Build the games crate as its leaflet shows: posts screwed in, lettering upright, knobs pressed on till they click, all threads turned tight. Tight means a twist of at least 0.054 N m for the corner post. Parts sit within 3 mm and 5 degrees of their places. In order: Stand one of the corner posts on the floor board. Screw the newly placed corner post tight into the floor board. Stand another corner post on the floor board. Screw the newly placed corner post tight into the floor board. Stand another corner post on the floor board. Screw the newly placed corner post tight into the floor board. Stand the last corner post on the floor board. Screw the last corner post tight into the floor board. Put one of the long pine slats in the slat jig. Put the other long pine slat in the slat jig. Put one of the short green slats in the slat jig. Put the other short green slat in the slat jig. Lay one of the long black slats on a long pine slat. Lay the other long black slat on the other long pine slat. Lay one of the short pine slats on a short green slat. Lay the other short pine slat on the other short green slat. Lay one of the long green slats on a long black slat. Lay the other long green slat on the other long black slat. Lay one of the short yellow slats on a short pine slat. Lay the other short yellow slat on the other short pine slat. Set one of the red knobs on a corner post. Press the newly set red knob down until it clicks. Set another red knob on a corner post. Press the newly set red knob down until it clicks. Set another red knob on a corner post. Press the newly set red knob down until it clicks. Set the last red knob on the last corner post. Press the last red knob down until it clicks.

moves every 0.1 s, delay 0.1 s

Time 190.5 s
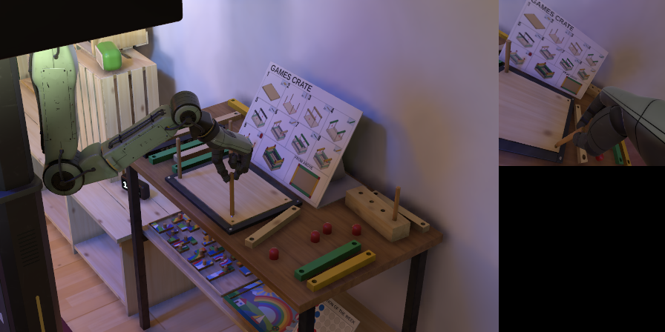C531 R488781695500600500593500536000t520542648i522567649m508554576r486551567e385763670

R500508499
R500503500
hold
hold
hold
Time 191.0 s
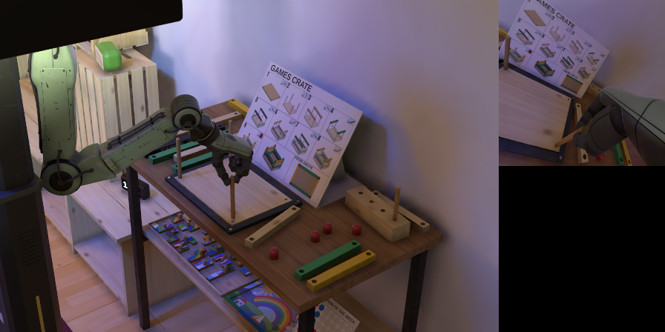C531 R488783695501600500593499536000t520542648i522567649m508554576r486551567e383763669

hold
R499502500
R499504500
R500505500
R500506500
R500505500
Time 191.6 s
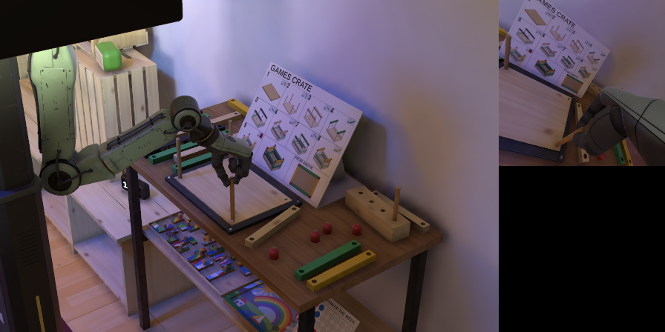C531 R488784695501600500593499536000t520542648i522567649m508554576r486551567e383763669

R500503500
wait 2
Rt501503499i501497499m500500501r500500501
Rt500496500i501504500m500500503r500499502
Rt498496500r500499503
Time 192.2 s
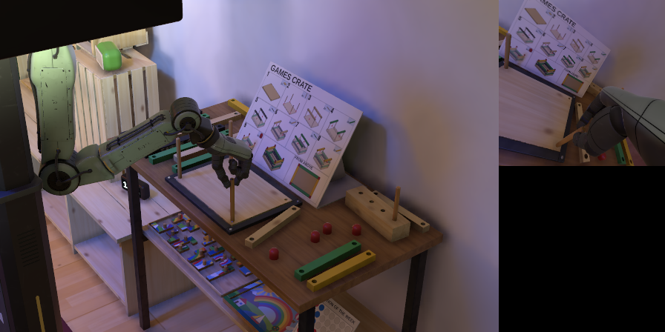C531 R488785695501600500593499536001t520542648i522569650m508554577r486551568e382763669

Rt494498500i505502500m500500503r500499503
Rt490502500i509498500m500500503r500500503
Rt489506500i510495500r500500502
Rt493507500i506494500m500500502
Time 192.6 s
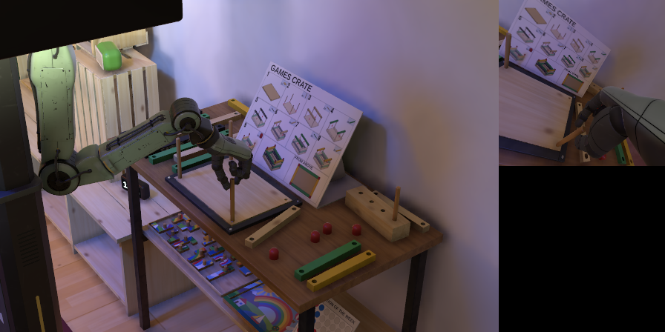C531 R488786695501600500593499536003t511540648i530570650m508554581r487550571e382763669

Rt500507500i501493499r500500501
Rt506508499i497492498m500500501
Rt508508499i495491498m500500501r500500501
Rt508505500i496495499
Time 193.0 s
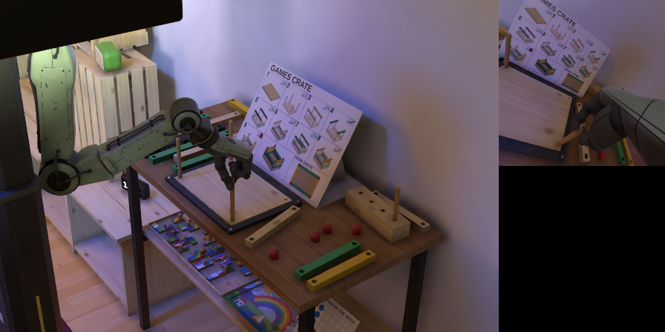C531 R488786695501600500593499536000t509547648i532562649m508554582r486550573e382763669

Rt508504499m500500501
Ri497496498r500499501
Rt509505498i497496497
Rt509506498i496496497r500500501
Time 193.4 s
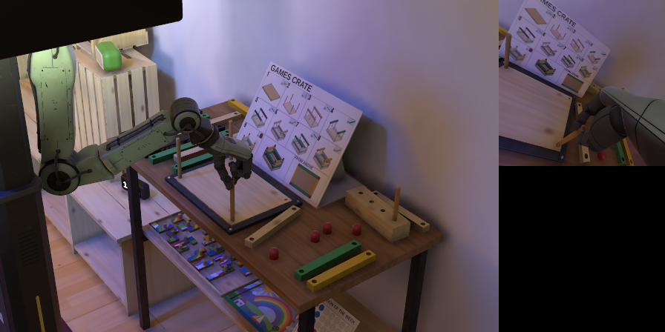C531 R488786695501600500593499536000t511545648i529563650m508554583r487550574e382763669

Rt510506498i496495498
Rt510507498i496494498m500500501
Rt509508497i497493497
Rt508509497
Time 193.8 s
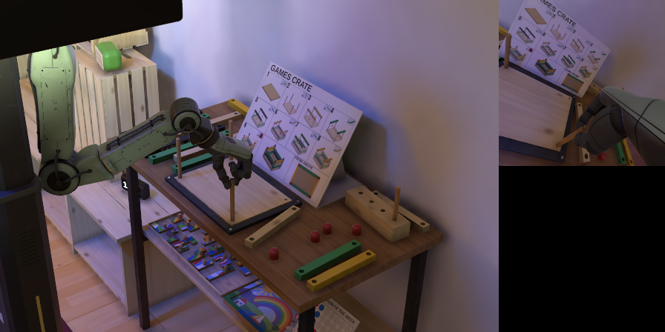C531 R488786695501600500593499536000t517542648i523567650m508554584r487550574e382763669

Rt503499499i499501499
Rt502496500i500504500
Ri500504500
R500501500t496498500i503502500
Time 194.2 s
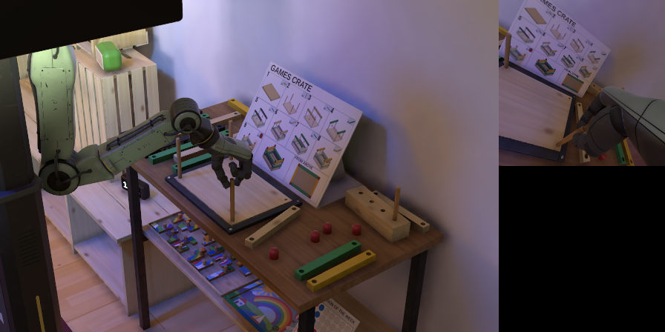C531 R488786695501600500593499536003t520540648i522571650m508554584r487550574e382763669

Rt491501500i508499500
Rt488505500i511495500
Rt490507500i509493500
Rt496507499i503493499
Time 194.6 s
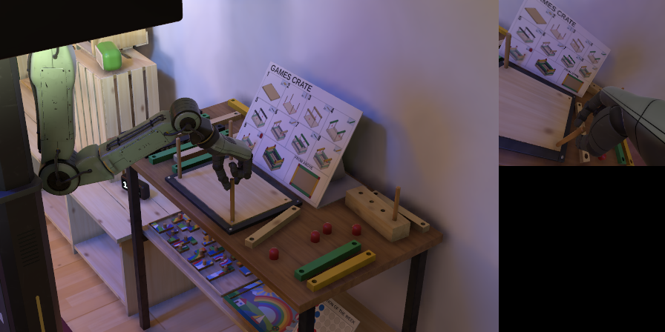C531 R488786695501600500593499536001t510541648i532569650m508554584r487550574e382763669

Rt503508499i498493498
Rt508508499i495492498
Rt509505500
Ri497496499
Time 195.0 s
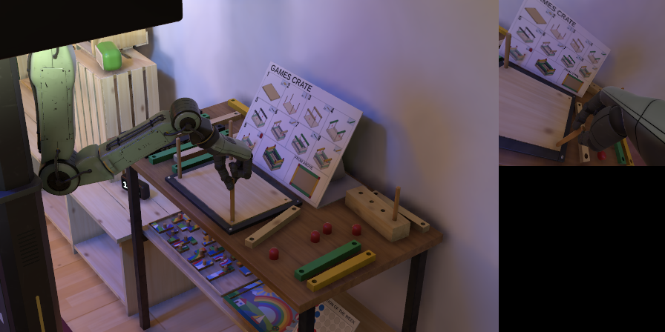C531 R488786695501600500593499536000t509547648i531562649m508554584r487550574e382763669

Ri497496498
Rt508505499i497496498
Rt509505498i496496497
Rt510505497i496495497
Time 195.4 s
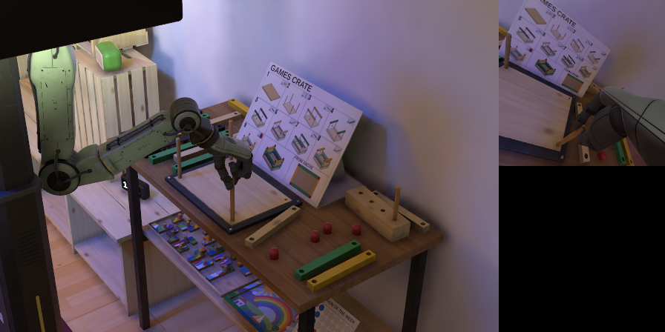C531 R488785695501600500593499536000t511545648i528564650m508554584r487550574e382763669

Rt510506497i496494497
Rt510508497
hold
Rt504500500i499501500
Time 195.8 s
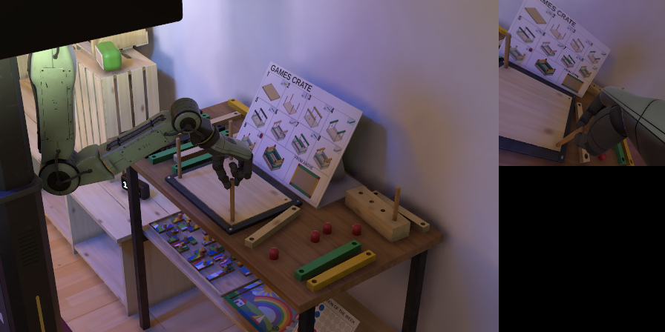C531 R488786695501600500593499536000t517542648i523567650m508554584r487550574e382763669

Rt503497500i499503500
Rt502496500i499504500
Rt499497500i501503500
Rt493499500i506501500
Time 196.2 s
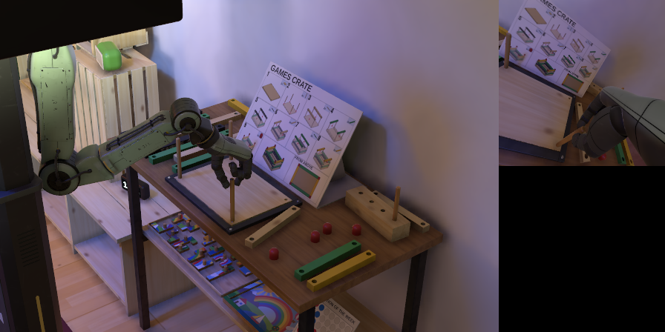C531 R488786695501600500593499536004t520539648i522571650m508554584r487550574e382763669

Rt489504500i510497500
Rt488507500i510494500
Rt494508500i506493500
Rt500508499i500492499
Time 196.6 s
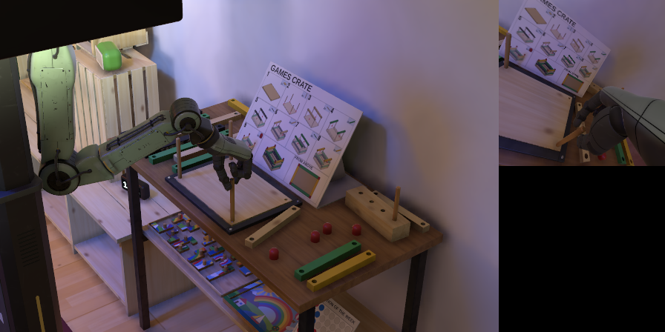C531 R488786695501600500593499536000t508543648i533568650m508554584r487550574e382763669

Rt506508499i496491498
Rt508508499i495491498
Rt508505500i496496499
Rt508504499i497496498
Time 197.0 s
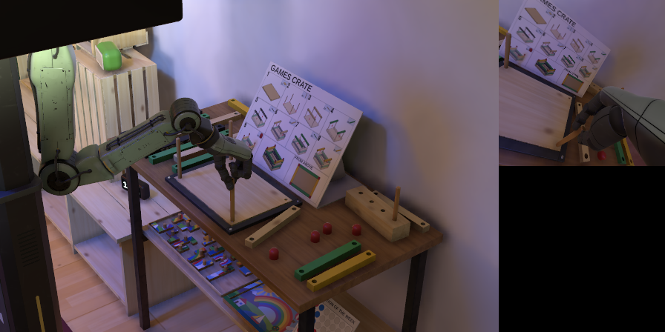C531 R488786695501600500593499536000t509547648i531562650m508554584r487550574e382763669

Rt509504499i497496498
Rt510505498i497496497
Ri496496497
Rt510507497i496495497
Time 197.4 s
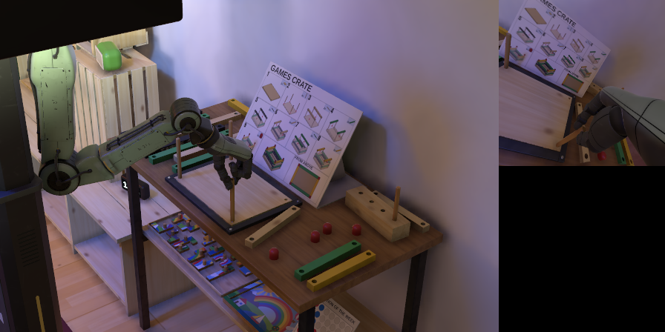C531 R488786695501600500593499536000t512544648i528565650m508554584r487550574e382763669

Rt509507497i496493497
R500501500t509508497
hold
Rt503499500i500502500
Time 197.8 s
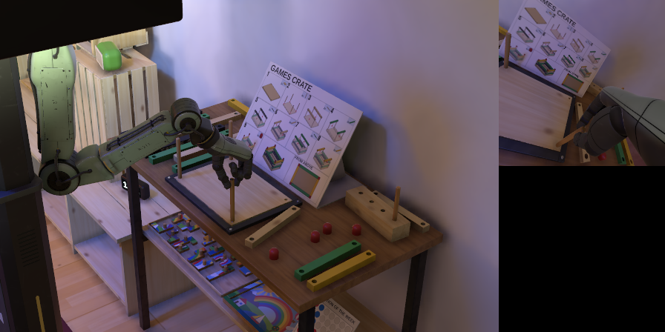C531 R488786695501600500593499536000t519542648i522568650m508554584r487550574e382763669

Rt501496500i499505500
Ri500504500
Rt495498500i504502500
Rt490502500i509498500
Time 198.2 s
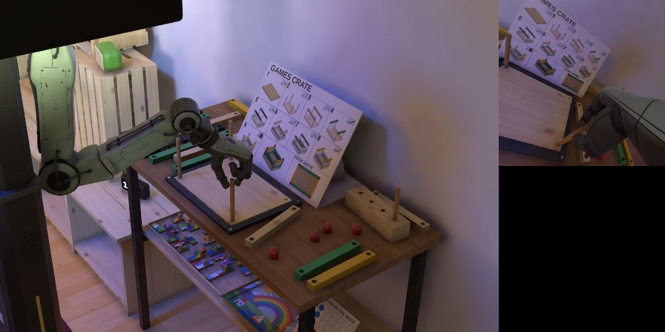C531 R488786695501600500593499536005t520538648i522572650m508554584r487550574e382763669

Rt488506500i511494500
Rt491507500i508493500
Rt498507499i503493499
Rt504508499i497492498
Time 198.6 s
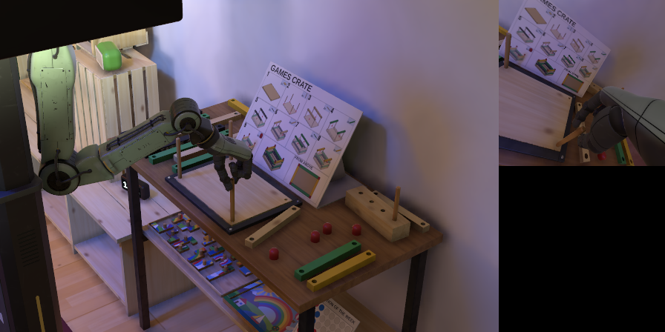C531 R488786695501600500593499536000t507544648i534566650m508554584r487550574e382763669

Rt508509499i495491498
Rt508505500i496495499
Rt508504499
Rt508504499i497496498
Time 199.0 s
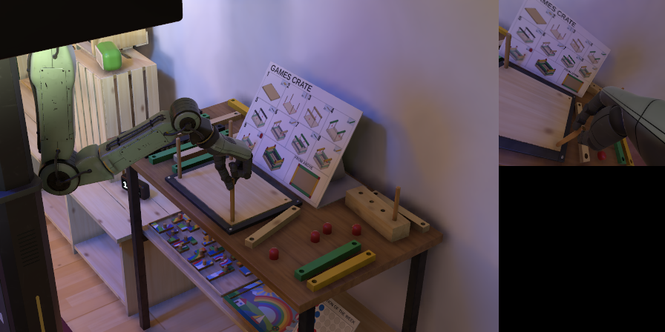C531 R488786695501600500593499536000t510547648i530562650m508554584r487550574e382763669

Rt509505498i497496497
Rt510505498i496496497
Rt510506498i496495497
Rt510507498i496494498
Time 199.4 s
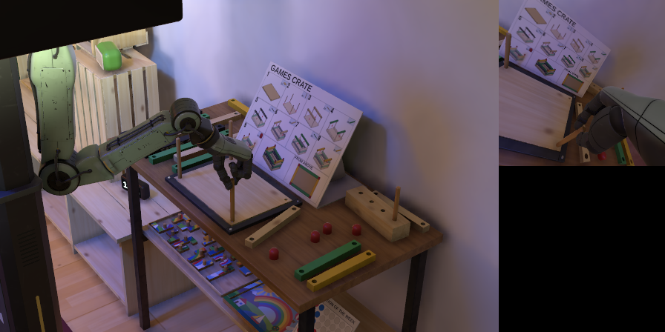C531 R488786695501600500593499536000t513544648i527565650m508554584r487550574e382763669

Ri497493497
Rt508509497
Rt504500499i499501499
Rt502497500i499503500
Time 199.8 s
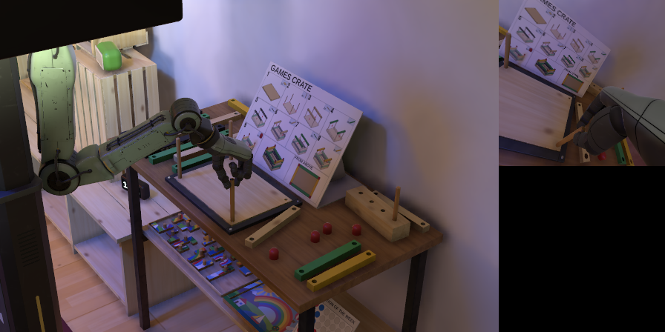C531 R488786695501600500593499536000t519542648i522568650m508554584r487550574e382763669

Rt501496500i499504500
Rt497497500i502503500
Rt492500500i507500500
Rt488504500i511496500
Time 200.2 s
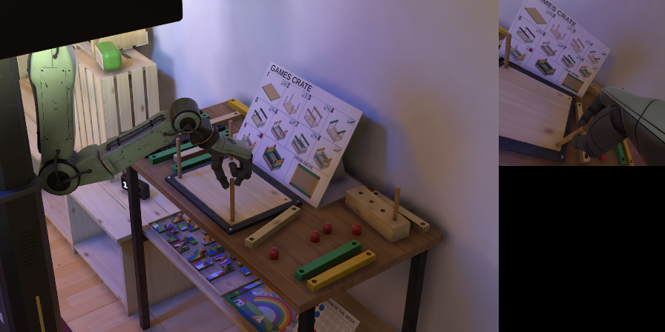C531 R488786695501600500593499536006t518538648i523572650m508554584r487550574e382763669

Rt489507500i510493500
Rt495507499i505493499
Rt502508499i499493499
Rt507509499i495492498
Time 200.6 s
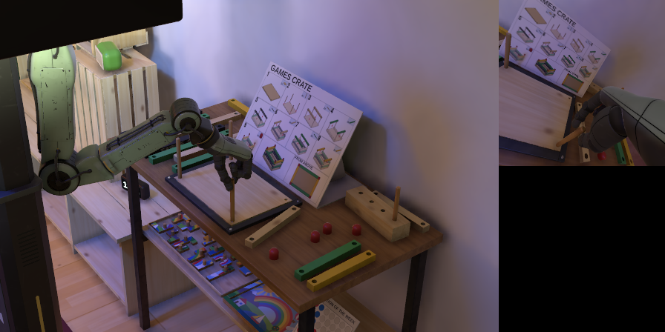C531 R488786695501600500593499536000t507545648i534565649m508554584r487550574e382763669

Rt508508499i495492498
Rt508504500i497496499
hold
Rt509504499i497496498
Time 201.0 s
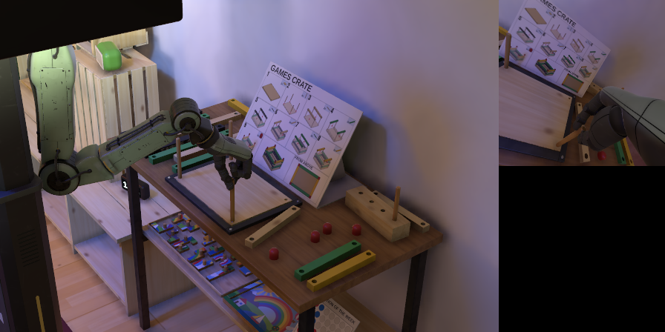C531 R488786695501600500593499536000t509547648i530563650m508554584r487550574e382763669

Rt510505498
R500502500t510505498i496495497
Rt510506498i496494497
Rt510507497i496494497
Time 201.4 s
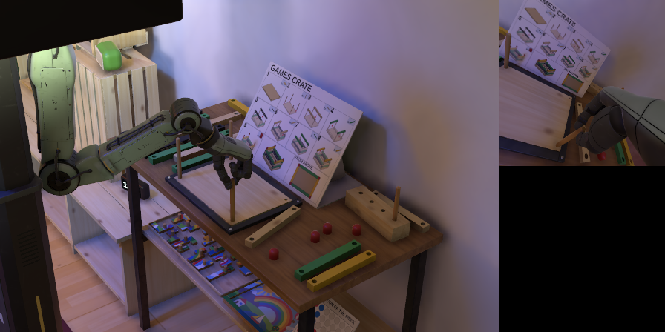C531 R488786695501600500593499536000t513544648i526566650m508554584r487550574e382763669

Rt509508497
Rt508509497
Rt503498500i499502500
Rt502495500i499505500
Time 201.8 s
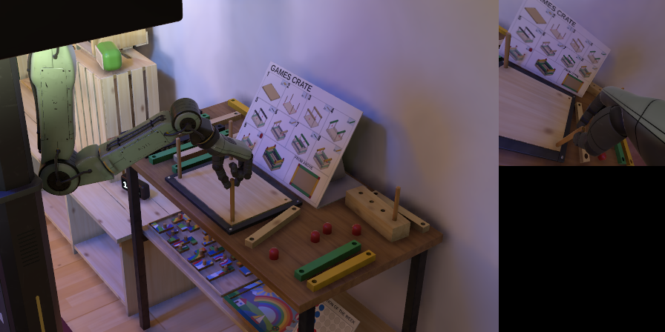C531 R488786695501600500593499536000t519542648i522568650m508554584r487550574e382763669

Rt500496500i501504500
Rt494499500i505501500
Rt489503500i510497500
Rt488507500i511494500
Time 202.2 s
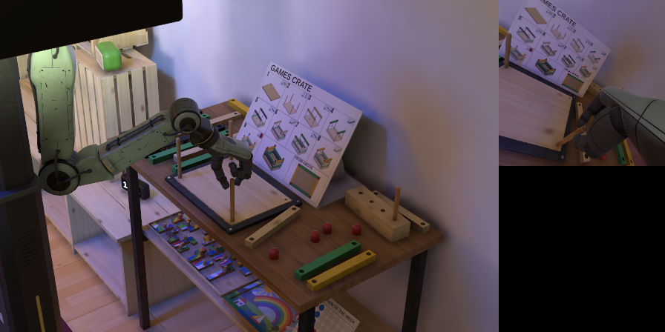C531 R488786695501600500593499536005t517538648i525572650m508554584r487550574e382763669

Rt492507500i507493500
Rt499507500i501493499
Rt505508499i496492498
Rt508508498i495492497
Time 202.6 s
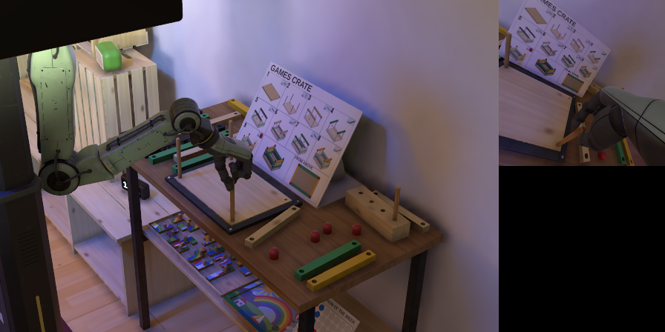C531 R488786695501600500593499536000t508546648i533563650m508554584r487550574e382763669

Rt508505499i496496498
Rt508504499
Rt508504499i497496498
Rt509505499i497496498
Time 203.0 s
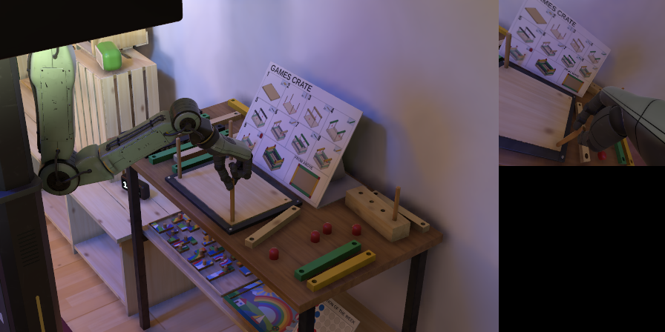C531 R488786695501600500593499536000t510546648i529563649m508554584r487550574e382763669

Rt510505498i497495498
Rt510506498i496495498
Rt510507497i496494497
hold
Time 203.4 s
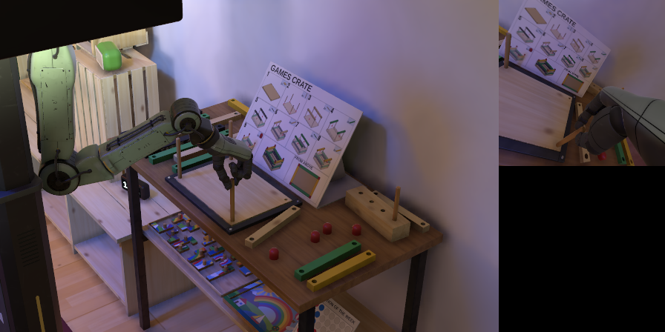C531 R488786695501600500593499536000t515543648i525567650m508554584r487550574e382763669

Rt507509497i499492497
Rt503500500i499501500
Rt502496500i499504500
Rt501496500i500504500
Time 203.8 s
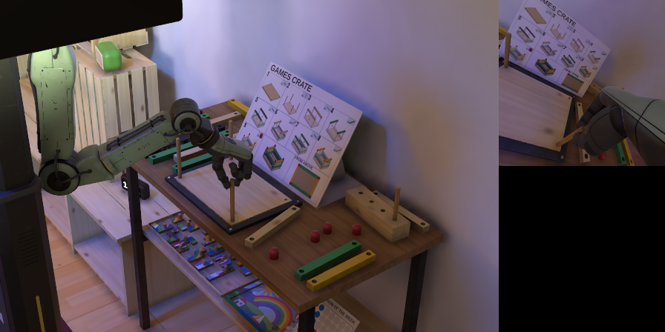C531 R488786695501600500593499536001t520541648i522569650m508554584r487550574e382763669

Rt496497500i503502500
Rt491501500i508499500
Rt488505500i511495500
Rt490507500i510494500
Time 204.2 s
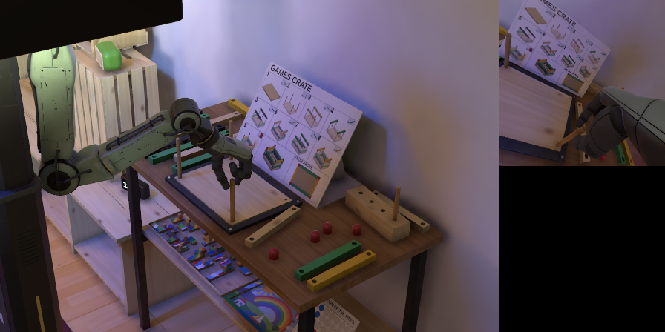C531 R488786695501600500593499536005t514539648i527571650m508554584r487550574e382763669

Rt497508499i504493499
Rt503508499i498492498
Rt508509499i495491498
Rt508505500i495494499
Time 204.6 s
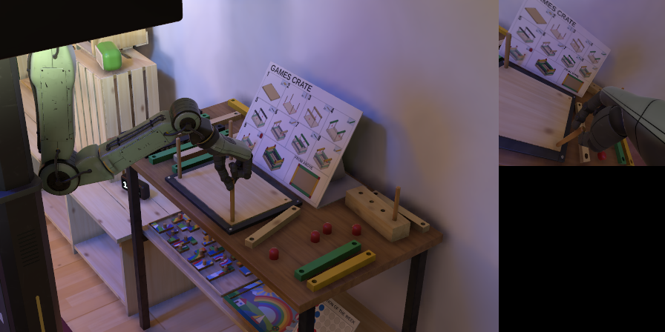C531 R488786695501600500593499536000t509547648i532562649m508554584r487550574e382763669

Ri497496499
Rt508504499i497496498
Rt509505498i497496497
Ri496496497
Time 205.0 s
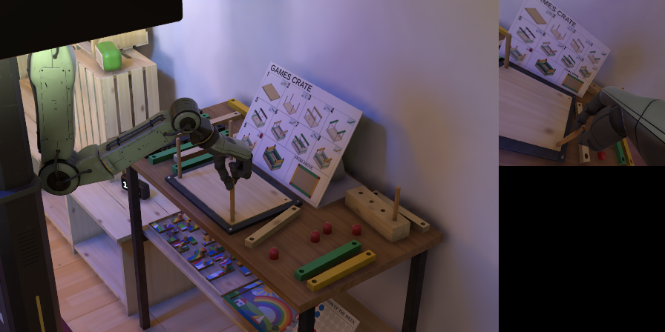C531 R488786695501600500593499536000t510546648i529563650m508554584r487550574e382763669

Rt510506498i496496498
Rt510507498i496494498
Rt510508497i497493497
hold
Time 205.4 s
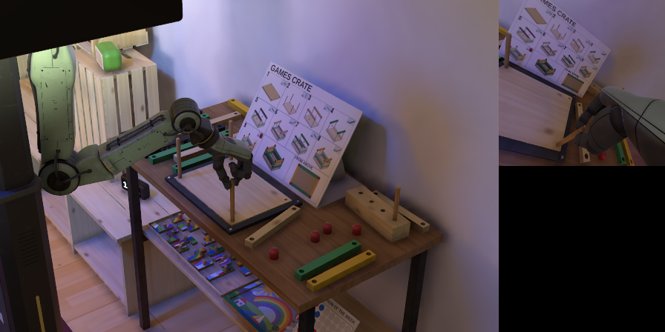C531 R488786695501600500593499536000t516543648i524567650m508554584r487550574e382763669

Rt504500499i499500499
Rt502497500i499503500
Rt501496500i499504500
Rt498497500i501503500
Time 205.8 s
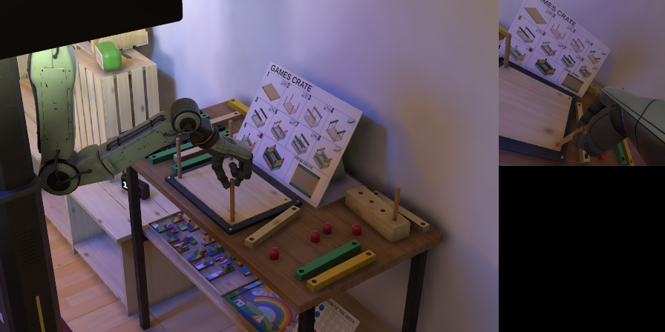C531 R488786695501600500593499536003t520540648i522570650m508554584r487550574e382763669

Rt493500500i506501500
Rt489504500i511497500
Rt489507500i511494500
Rt494507499i506493499
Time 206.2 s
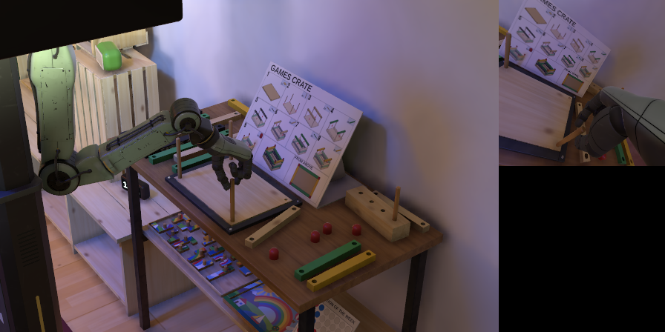C531 R488786695501600500593499536002t511540648i530570650m508554584r487550574e382763669

Rt501507499i500493499
Rt506508499i495491498
Rt508508499i495491498
Rt508505500i497496499
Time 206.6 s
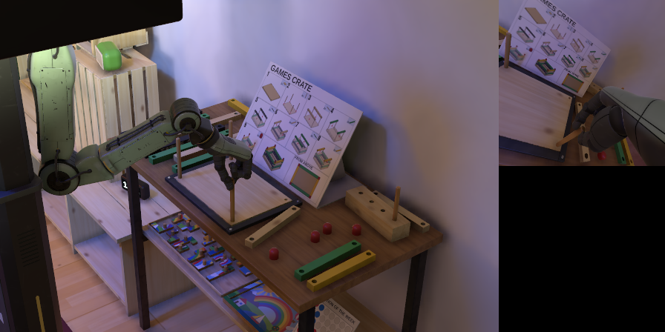C531 R488786695501600500593499536000t509547648i531562649m508554584r487550574e382763669

hold
R500502500t508505499i497496498
Rt509505498i496496497
Rt510505498i496496497
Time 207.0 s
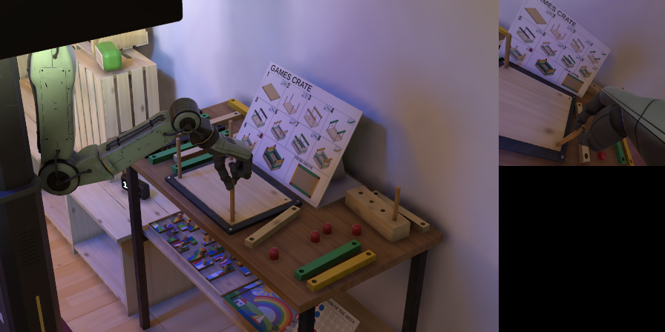C531 R488786695501600500593499536000t510546648i529564650m508554584r487550574e382763669

Rt511506498i496495497
Ri496494498
Rt509508497
hold
